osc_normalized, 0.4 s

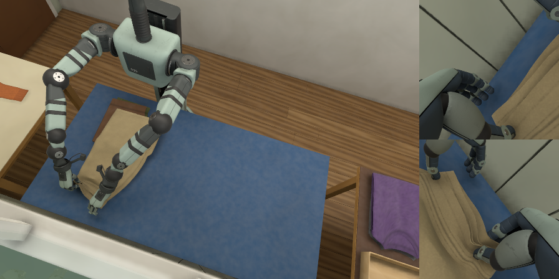R 679 -69 31, -10 12 -99, 95 30 -6, 0, tips 12 32 104, 18 43 106, 3 43 106, -11 39 102. L 720 60 24, 20 -12 -97, -96 18 -22, 51, tips 12 -8 104, 18 -72 105, 3 -72 105, -10 -72 102. Base. Camera 753 515 1175, -42 -9 -91, -37 93 7

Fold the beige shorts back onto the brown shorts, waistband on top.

[-0.002, 0.001, 0.002, 0.000, 0.000, 0.000, 1.00, 0.000, 0.000, 0.000, 0.000, 0.000, 0.000, 0.000, 0.000, 0.000, 0.000, 0.000, 0.000, 0.001, 0.002, -0.030, -0.005, 0.113, 0.002, -0.17, 0.008, -0.015, 0.001, 0.000, 0.023, 0.003, 0.000, 0.007, 0.000, 0.005, 0.021, -0.004, 0.000, 0.000, 0.000]
